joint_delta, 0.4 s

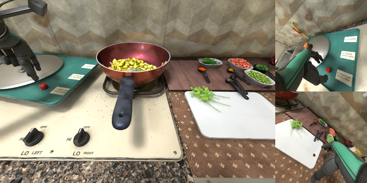R joints 15 57 52 125 73 -111 7, 391 -451 105, 0 0 -100, 100 0 0, 96, tips 15 -12 123, 21 106 124, 4 106 125, -13 107 122, -28 104 102. L joints 95 66 -51 116 59 -109 69, 532 324 119, 0 1 -100, -82 -57 0, 50, tips 15 -15 124, 24 -79 126, 6 -79 125, -10 -40 66, -21 -39 59. Torso joints 131. Base. Head 0 24. Camera 217 0 306, 76 0 -65, 0 -100 0

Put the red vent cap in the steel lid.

L473512494514490524513490t500495500i500505500m500505500r500500500l500500500 B500500500
